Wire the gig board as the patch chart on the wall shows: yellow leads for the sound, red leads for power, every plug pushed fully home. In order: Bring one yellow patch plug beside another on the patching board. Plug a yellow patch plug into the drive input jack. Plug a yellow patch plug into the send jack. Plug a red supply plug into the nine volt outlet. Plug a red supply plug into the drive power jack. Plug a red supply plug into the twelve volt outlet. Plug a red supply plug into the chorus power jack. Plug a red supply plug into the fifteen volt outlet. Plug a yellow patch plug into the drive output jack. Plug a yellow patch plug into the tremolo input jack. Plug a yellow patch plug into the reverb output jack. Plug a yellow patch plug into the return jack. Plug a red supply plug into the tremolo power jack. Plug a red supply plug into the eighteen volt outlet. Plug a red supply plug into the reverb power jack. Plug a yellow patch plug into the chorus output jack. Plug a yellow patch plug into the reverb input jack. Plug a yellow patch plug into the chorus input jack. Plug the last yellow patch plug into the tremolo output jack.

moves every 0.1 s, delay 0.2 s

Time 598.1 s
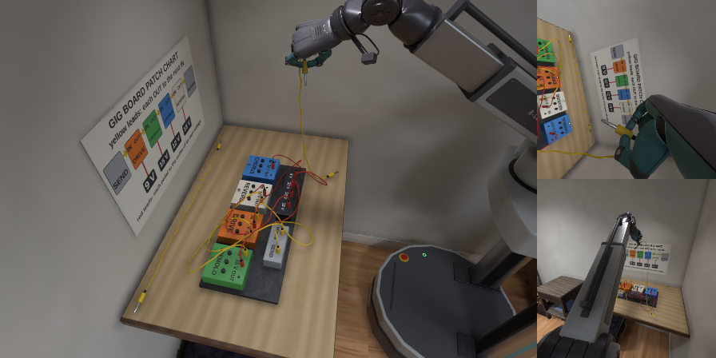C546 R516587441491579561401500485000t518536604i519558604m507532570r492529564l483531556e569557417

R478517540510495503500
R480526538509495503500
R482533535509496503500
R484537530509497502500
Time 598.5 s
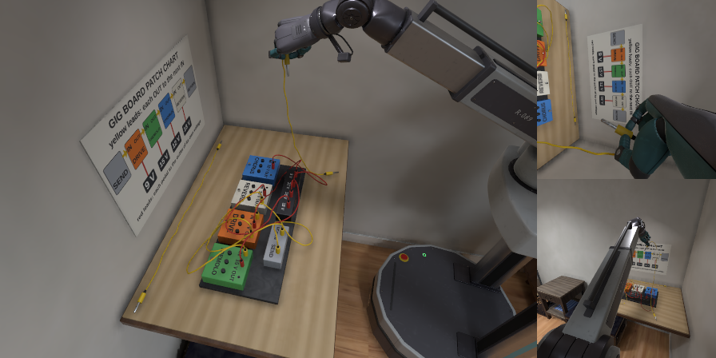C546 R506592458485570570402500479000t518536604i519558604m507532570r492529564l483531556e562566429

R486542524509497502500
R489546517509496503500
R493550509508496503500
R496552502508497503500
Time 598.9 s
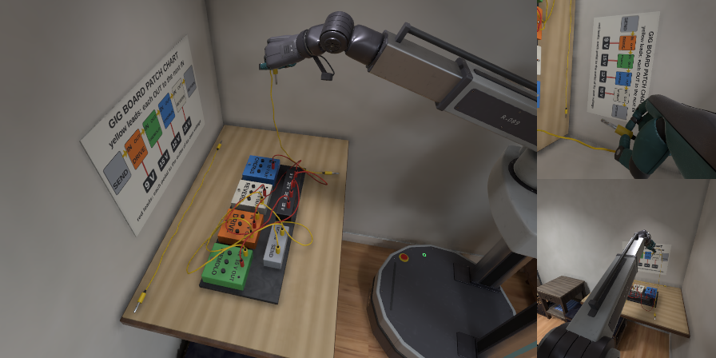C546 R500608470480560578403500475000t518536604i519558604m507532570r492529564l483531556e559584435

R497552499507497502500
R498552499506498502500
R498551499505498502500
R498548498505498502500t501510493i502491494
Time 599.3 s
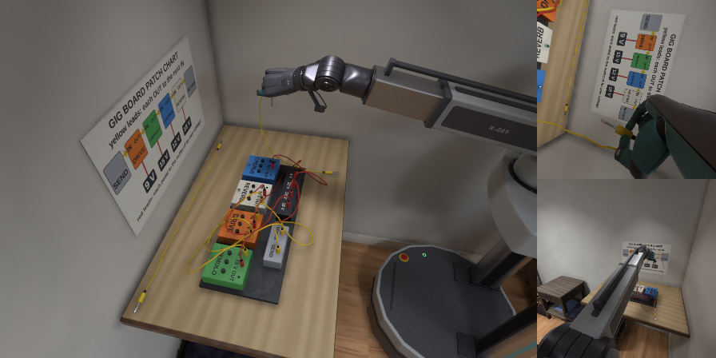C546 R498629471474550583405500470000t518536604i519558604m507532570r492529564l483531556e561606434

R499540499
R500529499502499500500t500509494i501492495
R500515500t500507495i501493496m500500499
R500505500t500506496i501494497
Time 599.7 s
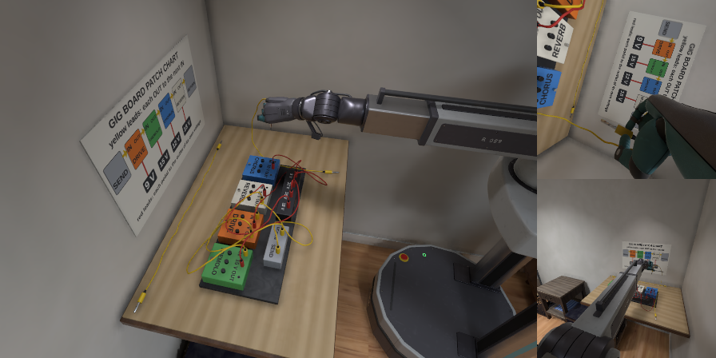C546 R497647471472544585405500469000t519536604i519559604m507532570r492529564l483531556e562622433

Rt500504497i501495498
hold
hold
R500503500i501494497
